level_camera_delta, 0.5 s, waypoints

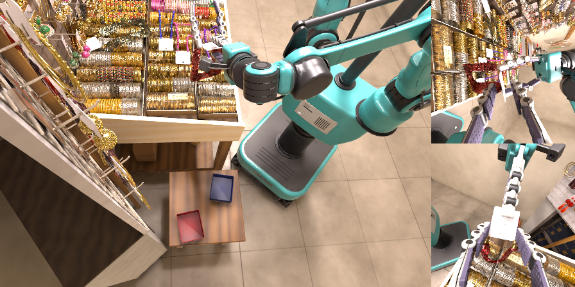R 40 540 581, 25 65 -72, -94 0 -33, 54. L 58 525 533, -28 49 82, -18 -87 46, 32. Camera 1617, 9 90 42, 99 -10 0

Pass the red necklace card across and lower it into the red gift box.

R500500500500500500490 L500501500500500500468
